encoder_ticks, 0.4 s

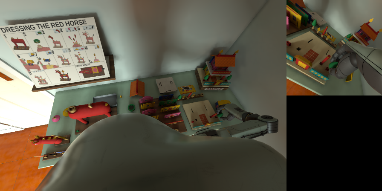R joints 95 44 48 40 -90 -87, 161 -648 78, 5 -1 -100, 99 -13 5, 21, tips 20 34 148, 31 74 150, 8 74 149, -14 52 68. Torso joints 605. Base. Head -19 60. Camera 92 -22 840, 47 -16 -87, -33 -95 0
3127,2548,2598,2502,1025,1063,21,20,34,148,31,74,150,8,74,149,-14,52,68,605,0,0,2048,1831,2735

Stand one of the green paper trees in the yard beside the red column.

3127,2550,2572,2502,1043,1048,6,20,42,146,30,70,148,8,70,148,-14,52,68,605,0,0,2048,1831,2735
